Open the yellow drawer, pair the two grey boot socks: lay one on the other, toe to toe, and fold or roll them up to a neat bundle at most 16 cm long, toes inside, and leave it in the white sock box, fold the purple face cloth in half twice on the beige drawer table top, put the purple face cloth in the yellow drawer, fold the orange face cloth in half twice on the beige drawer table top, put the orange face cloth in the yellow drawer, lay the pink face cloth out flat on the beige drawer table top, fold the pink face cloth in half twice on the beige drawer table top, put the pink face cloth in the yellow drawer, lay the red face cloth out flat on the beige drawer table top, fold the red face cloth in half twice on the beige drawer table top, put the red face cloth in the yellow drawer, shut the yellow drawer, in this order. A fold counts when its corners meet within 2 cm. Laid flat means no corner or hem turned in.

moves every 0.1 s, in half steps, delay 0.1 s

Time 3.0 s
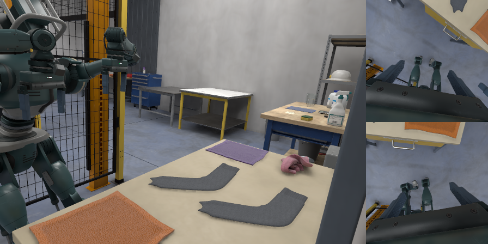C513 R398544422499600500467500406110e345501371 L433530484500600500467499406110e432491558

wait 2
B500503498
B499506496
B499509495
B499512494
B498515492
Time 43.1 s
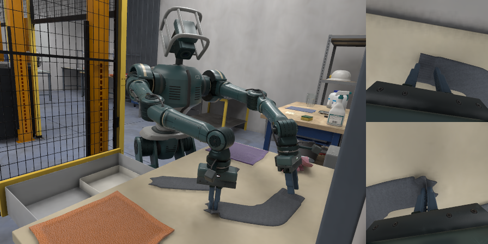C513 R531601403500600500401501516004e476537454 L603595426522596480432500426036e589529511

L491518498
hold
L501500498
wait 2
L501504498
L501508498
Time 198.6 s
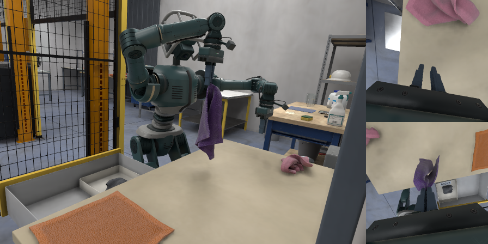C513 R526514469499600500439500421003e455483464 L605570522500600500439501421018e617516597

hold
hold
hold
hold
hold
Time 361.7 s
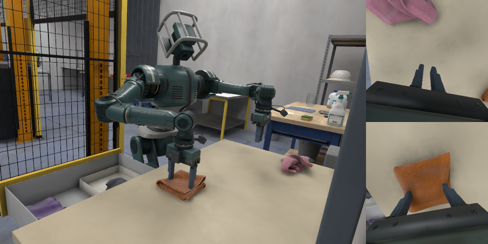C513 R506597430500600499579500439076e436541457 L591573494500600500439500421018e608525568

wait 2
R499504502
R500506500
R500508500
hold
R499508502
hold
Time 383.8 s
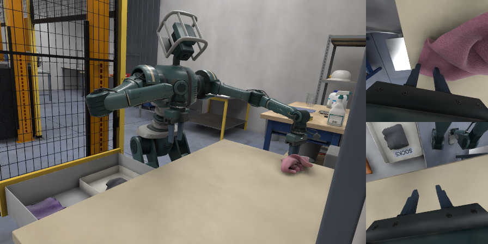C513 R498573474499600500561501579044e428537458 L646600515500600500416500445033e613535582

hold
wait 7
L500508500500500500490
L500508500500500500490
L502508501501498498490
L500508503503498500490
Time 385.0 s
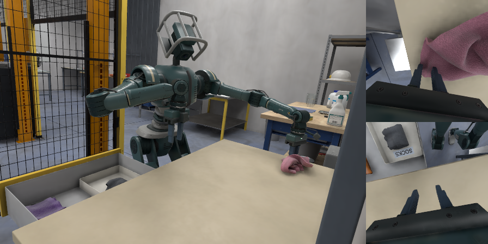C513 R498573474499600500561501579044e428537458 L646600515500600499416500445020e613535582

L500508503502500501490
L500510503500500500493
L500510503500500500495
L500508503
hold
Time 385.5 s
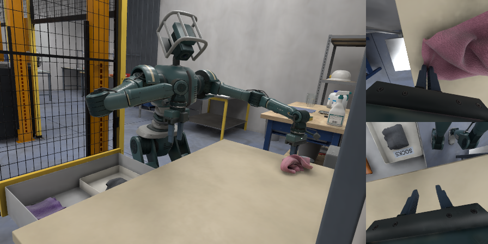C513 R498573474499600500561501579044e428537458 L646600515500600499416500445005e613535583

hold
L500510503502500501490
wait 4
L500508503
hold
hold
L500510503
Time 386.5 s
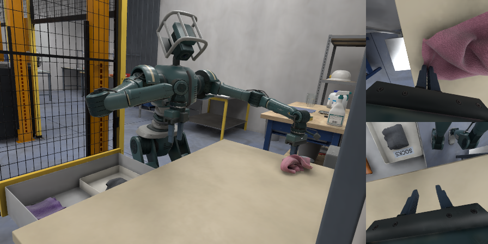C513 R498573474499600500561501579044e428537458 L646600515500600499416500445005e613535582

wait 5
L500508503
hold
hold
L500490500501498498500
L498478499501494498500
L497458497502492501500
L493442496502488501500
L491438492500478500500
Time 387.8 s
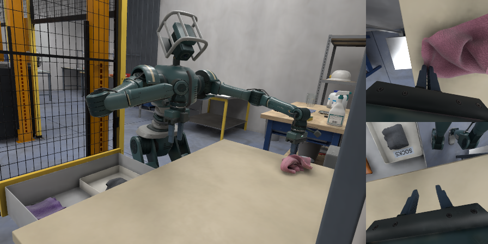C513 R498573473499600500561501579044e428537458 L646595515500600500418500442005e613533582

L489444491500470500500
L488446489500466500500
L486446485500464500500
L486448485500462500500
L486448485500462500500
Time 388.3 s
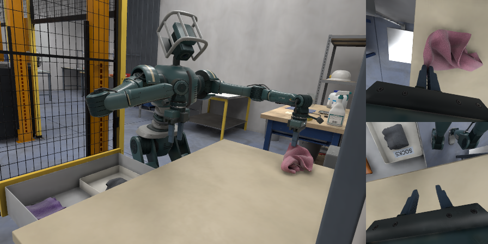C513 R498573473499600500561501579044e428537458 L643580512500600500436500423004e614527582

L486448488502462501500
L486450488500462500500
L486456488500462500500
L485458490500462500500
L484460491500462500500
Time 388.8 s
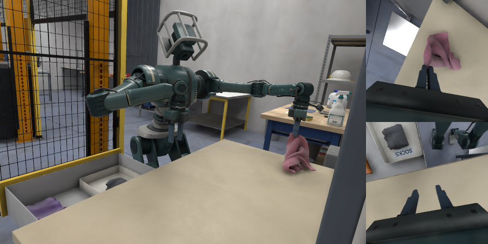C513 R498573474499600500561501579044e428537458 L639566508500600501467500406004e613521578

L484462491500464500500
L484462491500464500500
L484460491500462500500
L484462491500462500500
L487462491500462500500
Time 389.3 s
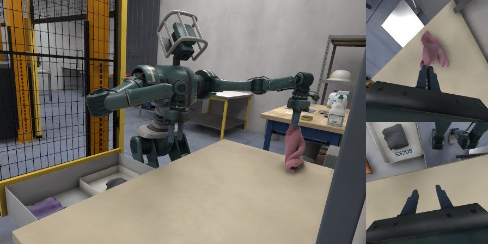C513 R498573473499600500561501579044e428537458 L635555506500600501501501400004e612516576

L487460491500462500500
L484460491500462500500
L483462493500462500500
L483466493500462500500e492476493
L481468494500462500500e493472499
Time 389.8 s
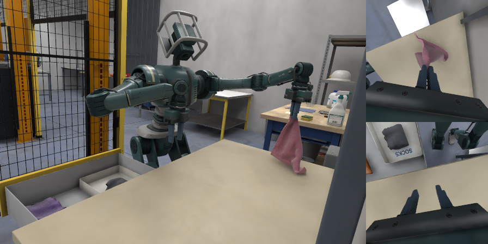C513 R498573473499600500561501579044e428537458 L630545504499600500535501406004e610511573

L481470497500462500500e494474500
L481470497500462500500e493474499
L481472497500466500500e493472499
L487482497500478500500e494482500
hold
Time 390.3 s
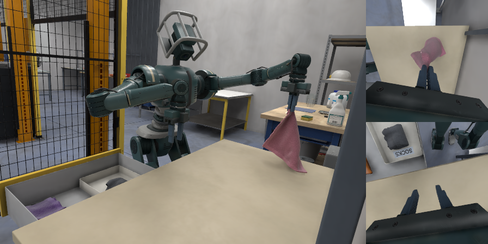C513 R498573473499600500561501579044e428537458 L625537503499600500565501424004e608504572

hold
hold
hold
L493488499500484500500
L484474497500468500500e492476501
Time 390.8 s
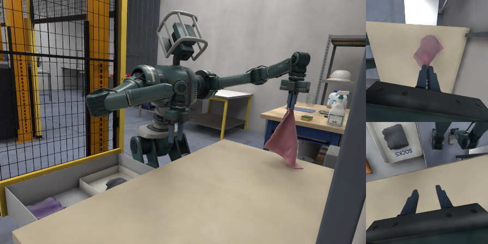C513 R498573473499600500561501579044e428537458 L625536502499600500567501426004e607503572

L480468496500462500500e489468498
R500500500 L480468496500462500500
L480470496500462500500
L480470496500462500500e489476498
L479470497500462500500e487470497
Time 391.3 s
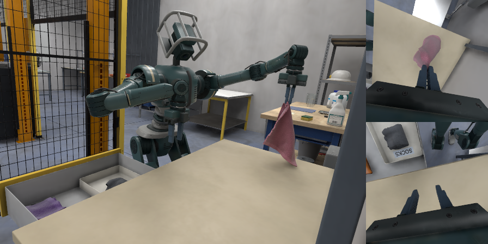C513 R499573473499600500561501579044e428537458 L619528501499600500589501454004e604496571

L479470497500462500500e486472498
L479474497500462500500
L479480497500462500500
L476484497500464500500
L476486497500464500500e489476504
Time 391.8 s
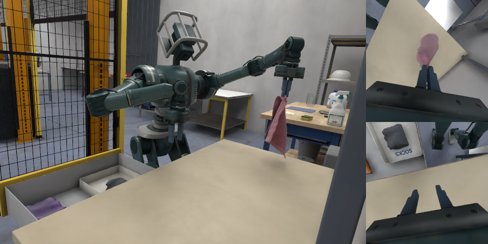C513 R499573473499600500561501579044e428537458 L614521501499600500599501484004e602491571

L476488497500462500500
L474490499500462500500
L474490499500462500500
L477488499500462500500
L476488497500462500500
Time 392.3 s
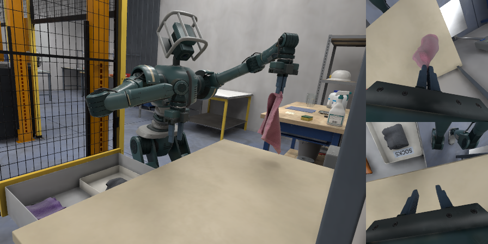C513 R499573473499600500561501579044e428537458 L607518500500600499598501519004e600487572

L474490499500462500500
L474490499500462500500
L476490497500462500500
L474492499500462500500
L472498499500462500500
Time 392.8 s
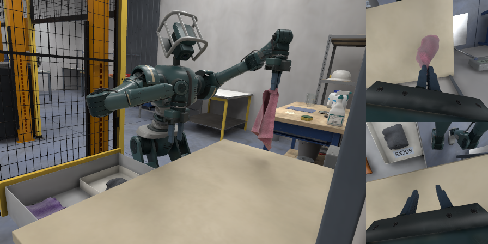C513 R499573474499600500561501579044e428537458 L601515499500600499586500551004e598484572

L470508500500462500500
L469514502500464500500
L473514503499470502500
L482510503500478503500
L492506501502488501500
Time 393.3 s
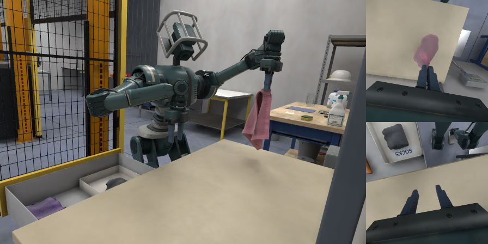C513 R499573473499600500561501579044e428537458 L593517500500600499565501576004e598482573

L496502499
hold
hold
hold
hold
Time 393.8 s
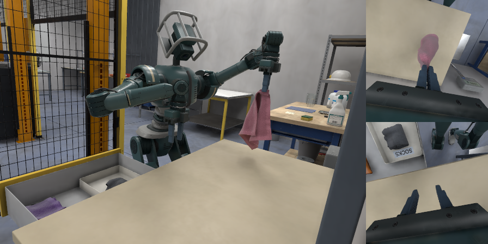C513 R499573473499600500561501579044e428537458 L592518500500600500561500579004e598482573

hold
hold
hold
hold
hold
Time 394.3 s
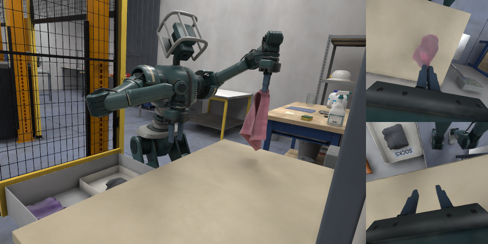C513 R499573473499600500561501579044e428537458 L592518500500600500561500579004e598482573

hold
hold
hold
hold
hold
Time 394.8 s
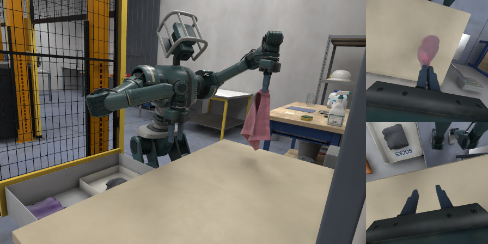C513 R499573473499600500561501579044e428537458 L592518500500600500561500579004e598482573

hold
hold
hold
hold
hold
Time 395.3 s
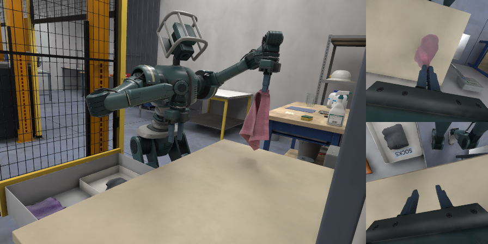C513 R499573473499600500561501579044e428537458 L592518500500600500561500579004e598482573

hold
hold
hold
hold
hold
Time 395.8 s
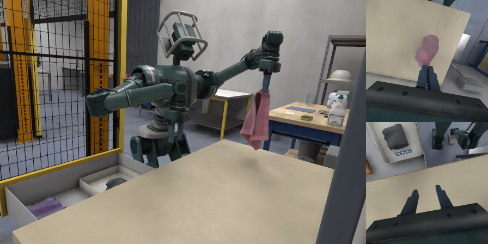C513 R499573473499600500561501579044e428537458 L592518500500600500561500579004e598482573

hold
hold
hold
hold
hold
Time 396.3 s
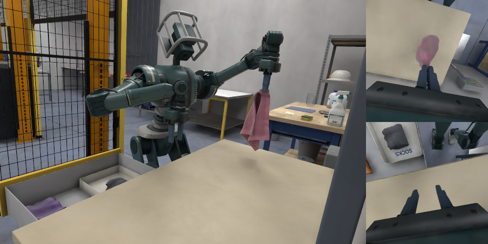C513 R499573473499600500561501579044e428537458 L592518500500600500561500579004e598482573

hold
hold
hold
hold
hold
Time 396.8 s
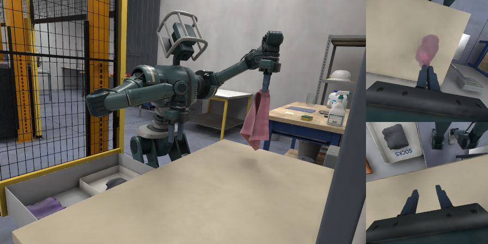C513 R499573473499600500561501579044e428537458 L592518500500600500561500579004e598482573

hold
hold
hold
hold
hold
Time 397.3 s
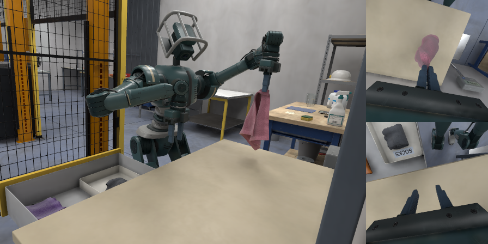C513 R499573473499600500561501579044e428537458 L592518500500600500561500579004e598482573

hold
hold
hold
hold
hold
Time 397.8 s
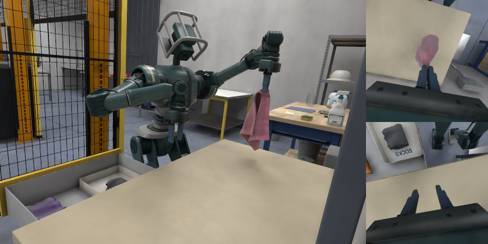C513 R499573473499600500561501579044e428537458 L592518500500600500561500579004e598482573

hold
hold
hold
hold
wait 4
R506500502501498498500 L501500498500506500500
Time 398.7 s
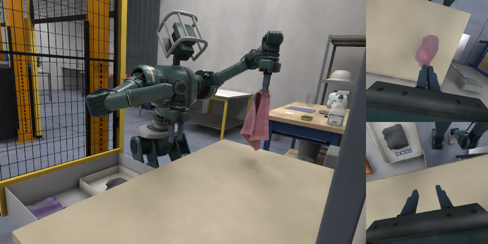C513 R499573473499600500561501579044e428537458 L592518500500600500561500579004e598482573

R511500502502496494500 L503500500500514500500
R519498503502492491500 L504500498500522500500
R523498504502490489500 L505500497498526499500
R527498505502488489500 L505502497500530500500e498498499
R526498504502488489500 L505502497500532500500
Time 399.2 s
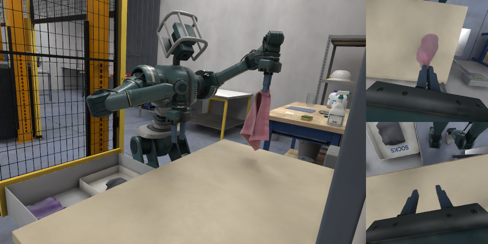C513 R502573474505600502556496582044e429538458 L593518499500600499572500569004e598483572

R526496504501488487500 L504500495500532500500
R526498504501488487500 L505500497500532500500
R527498505503488487500 L505500497500532500500
R526498507503488487500 L505502497500532500500
R524496506502488489500 L505502497500532500500
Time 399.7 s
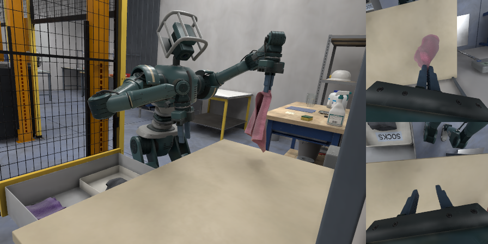C513 R509572475516599504546489588044e430539458 L594518498500600499589501545004e598484571

R524496506502488489500 L505500497500532500500
R526498504501490487500 L505500497500532500500
R526498504499490486500 L505504497500532500500
R523498504500488484500 L505504497500532500500
R521498503500488484500 L504504498500532500500
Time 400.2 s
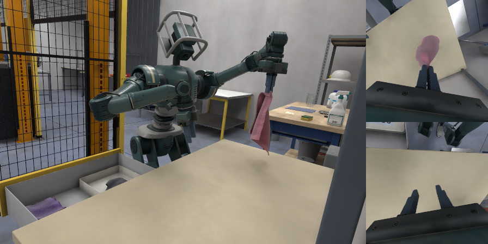C513 R516571477527596508535483592044e431541458 L595519498500600499599501517004e598485570

R520498502499490486500 L503504497500532500500
R523498501499490486500 L504504498500532500500
R523500501499490486500 L505504497500532500500
R521498503500490484500 L505506497500532500500
R521498503500488484500 L504506498500532500500
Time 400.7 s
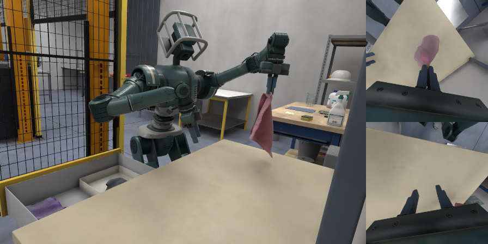C513 R522571477538592511522479595044e430542458 L597520497499600499599501488004e599487569

R521498503499488486500 L504504498500532500500
R521498503498490485500 L504504498500532500500
R521498503498490485500 L504504498500532500500
R521498503499490486500 L504504498500530500500
R523498504500488484500 L505506497500530500500
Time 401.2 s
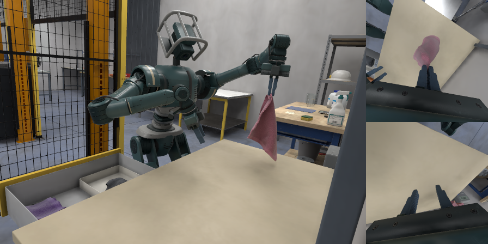C513 R528571478550586515509478597044e429544459 L598521496499600500591500459004e600489569

R529498504497486479500 L504508495500530500500
R534500506494486476500 L503510497500528500500
R539500507494486473500 L503512497500526500500
R539500507494486473500 L504514498500524500500
R537498506493486472500 L504514498500524500500
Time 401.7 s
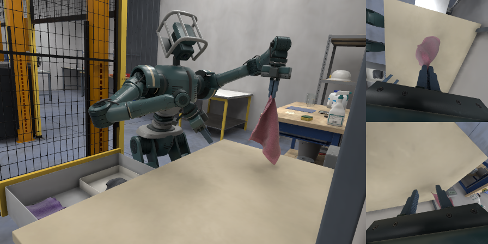C513 R536570480563575519493481598044e430548460 L599523496499600500577500437004e600491568

R537498506493486472500 L504512498500524500500
R540502509494486473500 L504514498500522500500
R545502510493486475500 L504516498500518500500
R550504512491488474500 L503520500500512500500
R552506514493490475500 L500522500
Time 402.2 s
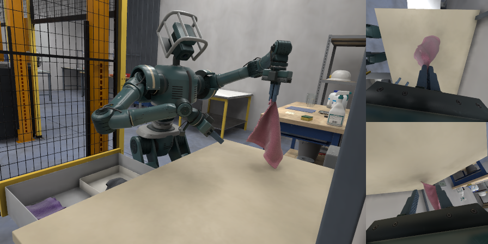C513 R547571482577559524476491597044e432554462 L600527495499600500563500422004e601493568

R545504510494494479500 L500518500
R532502507496496486500 L500512500500502500500
R516502503498498493500 L500506500
hold
hold
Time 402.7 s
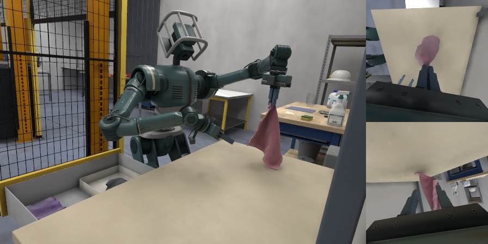C513 R557572484584547527470500595044e438561464 L600531495499600500561500421004e603495568

hold
hold
hold
hold
hold
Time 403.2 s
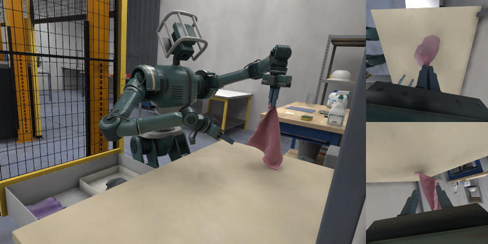C513 R557572484584547527470500595044e438561464 L600531495499600500561500421004e603495568

hold
hold
hold
hold
hold
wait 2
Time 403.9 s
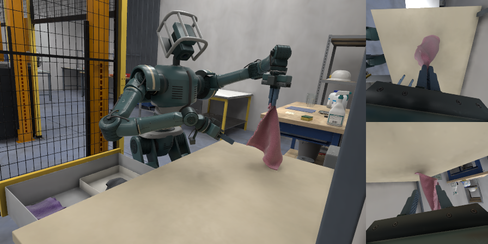C513 R557572484584547527470500595044e438561464 L600531495499600500561500421004e603495568

hold
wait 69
R502500501
R507500504502496501500
R515502508504492501500
R523502510506488502500
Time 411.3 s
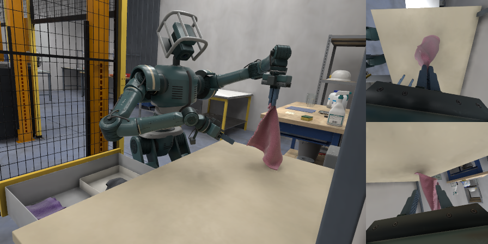C513 R558572485583548529468499595044e440561464 L600531495499600500561500421004e603495568

R530502511507484504500
R533502513509482505500
R533502513509484505500
R532502515508484507500
R532502515508482507500
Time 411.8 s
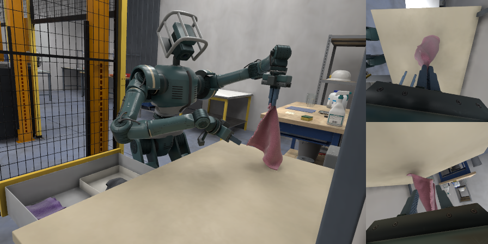C513 R566572488577548542456491590044e450562463 L600531495499600500561500421004e603495568

R533502513510482506500
R533504513509484505500
R532504515507488504500
R528508517505490504500
R527512518503494503500
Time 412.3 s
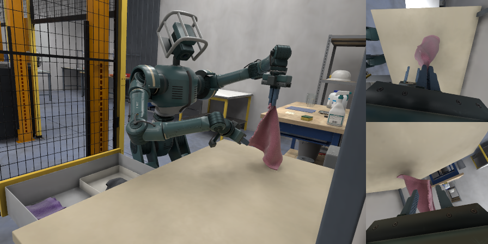C513 R574573492567548557444482581044e464563464 L600531495499600500561500421004e603495568

R525516520
R524518521
R523518523
R524518521
R523518520
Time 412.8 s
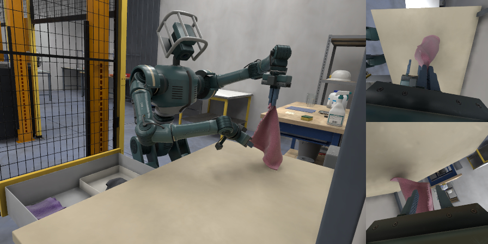C513 R581577497565548560442480579044e472564467 L600531495499600500561500421004e603495568

R518514516
R514510512
R508504507
hold
R500500500
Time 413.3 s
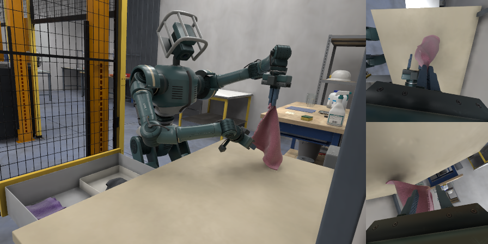C513 R585581501565548560442480579044e476565469 L600531495499600500561500421004e603495568

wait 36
R500500500500500500460
R500500500500500500460
R500500500500500500460
hold
hold
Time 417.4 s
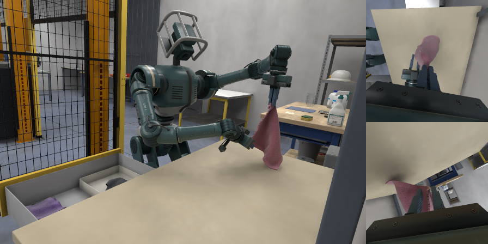C513 R585581501565548559442480579013e476565469 L600531495499600500561500421004e603495568

hold
hold
hold
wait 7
R490498499496498502500 L500502500500506500500
R480494498492496506500 L500502500500512500500
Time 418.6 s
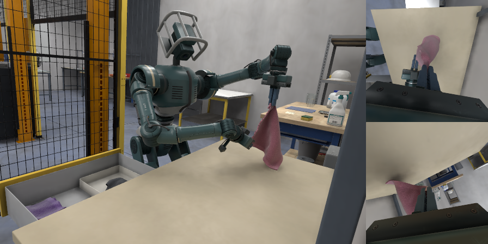C513 R585581501565548559442480579003e476565469 L600531495499600500561500421004e603495568

R469490496486496509500 L500504500500520500500
R460488494484494512500 L500504500501524498500
R457486491484492512500 L500504500501526498500
R458482487484492512500 L500504500500528500500e500496503
R461480484482492514500 L502504501500528500500
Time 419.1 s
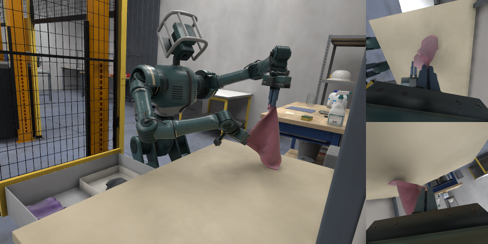C513 R577578500558560556440485578003e472560464 L600532495500600500546500411004e603496568

R463480481482492514500 L502502501498526499500
R465480477482492514500 L503504500500526500500
R468478472484492512500 L503504500500526500500
R471476469484492512500 L500504500500526500500
R472474468484492512500 L500504500500524500500
